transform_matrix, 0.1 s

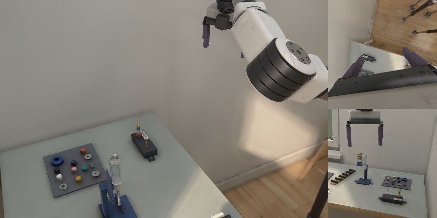R 514 -308 378, -7 -11 -99, -69 72 -4, 110. Base. Camera 880 496 724, -19 -82 -55, -98 22 0
matrix: -0.719 -0.692 -0.068 0.514 -0.683 0.721 -0.114 -0.308 0.128 -0.035 -0.991 0.378; gripper: 0.110
base: 0.000 0.000 0.000

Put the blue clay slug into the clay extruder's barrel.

matrix: -0.719 -0.691 -0.066 0.512 -0.683 0.722 -0.114 -0.308 0.126 -0.037 -0.991 0.379
base: 0.035 0.000 0.000
